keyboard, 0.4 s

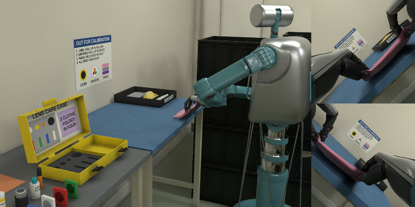R 261 587 2205, -59 79 17, -76 -61 22, 1, tips 15 39 124, 19 56 125, 5 55 125. L 195 587 2043, -52 79 32, 67 61 -42, 0, tips 16 -36 126, 22 -51 126, 5 -51 126. Base. Camera 1462, 0 26 97, 100 -1 0

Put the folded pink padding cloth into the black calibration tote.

R> a14 r31 w8 k1 l5 x1 L> a14 r31 w8 k3 l5
